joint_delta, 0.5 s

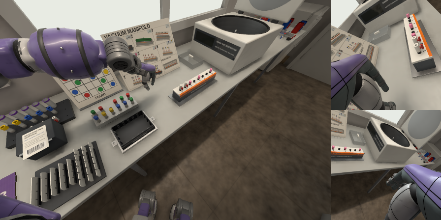R joints 48 77 33 131 90 -108 35, 358 -352 1114, 0 0 -100, 100 0 0, 96, tips 15 -12 123, 21 106 124, 4 106 125, -13 107 122. L joints 119 56 -99 111 57 -53 51, 556 170 882, 1 -1 -100, -96 29 -1, 12, tips 15 -27 124, 15 -66 126, 6 -43 75, -10 -40 66. Torso joints 374. Base. Head 12 54. Camera 174 15 1243, 57 12 -81, 21 -98 0

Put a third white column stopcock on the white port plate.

R500501499500500500500500t500500500i500500500r500500500 L481768504592595572281501t500500500i500500500m500500499r500500500 B500500500 E501500
